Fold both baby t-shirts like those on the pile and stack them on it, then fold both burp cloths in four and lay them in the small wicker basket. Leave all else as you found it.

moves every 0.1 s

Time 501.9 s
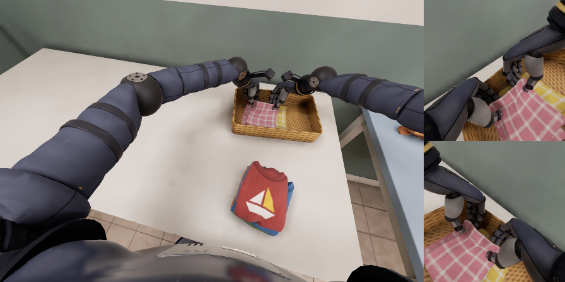C556 R567627384473596493493505600021t515529624i521565625m504565625r488564622l472567609e612556292 L547627387523596483456495410020t515471624i521436625m504436625r487435621l473433609e462565326 E508556

L501500500
hold
hold
hold
R500496500 L500496500
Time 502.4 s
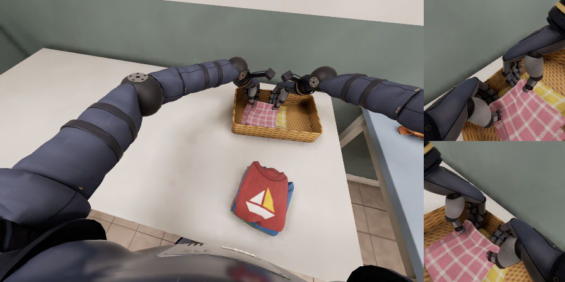C556 R567627384473596493493505600021t515529624i521565625m504565625r488564622l472567609e612556292 L547627387523596483456494410020t515471624i521436625m504436625r487435621l473433609e462565326 E508556

R500492500 L499492501
R501489501 L499488501e496490501
R501487500 L499486501
R501484500 L500484500
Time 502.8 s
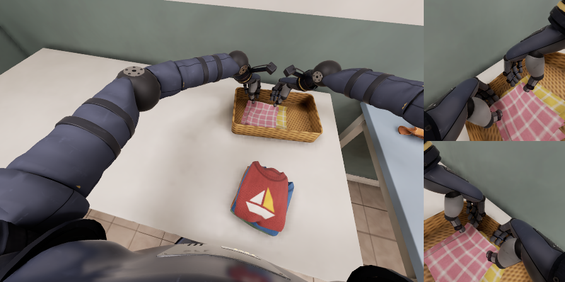C556 R567622384473596493493505600021t515529624i521565625m504565625r488564622l472567609e613554292 L547621388523596483456495410020t515471624i521436625m504436625r487435621l473433609e461562326 E508556

R500482500e502487499 L500483499
R500482498 L499482499
R500482497 L499482498
R499484497 L499483497
